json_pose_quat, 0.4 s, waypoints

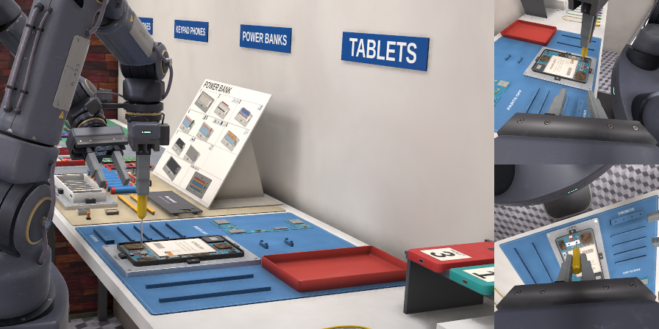R 329 31 989, 0 -1 -100, 19 98 -1, 15. L 316 187 972, 15 -76 -63, -98 -19 0, 40. Base. Camera -86 -1355 1301, 40 90 -18, 92 -40 4
{"right": {"position": [0.329, 0.031, 0.989], "rotation": [0.001, 0.097, 0.995, -0.003], "gripper": 0.015}, "left": {"position": [0.316, 0.187, 0.972], "rotation": [0.273, 0.696, -0.576, 0.333], "gripper": 0.040}, "base": [0.000, 0.000, 0.000]}

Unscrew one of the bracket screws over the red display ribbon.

{"right": {"position": [0.329, 0.030, 0.988], "rotation": [0.001, 0.132, 0.991, -0.003], "gripper": 0.000}, "left": {"position": [0.316, 0.186, 0.972]}}
